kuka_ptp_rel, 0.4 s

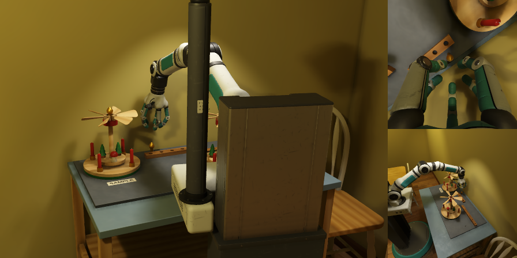R joints -14 53 59 6 60 -1, 768 200 153, 13 12 -98, 97 20 15, 45, tips 0 -31 147, 29 -10 147, 18 25 147, -18 25 146, -29 -10 146. Torso joints 644. Base. Camera -1076 418 772, 92 -20 -33, -21 -98 2

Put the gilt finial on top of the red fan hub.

PTP_REL {A1 -1.46, A2 16.87, A3 -24.22, A4 -4.33, A5 14.53, A6 3.47}
GRIP(45.3)
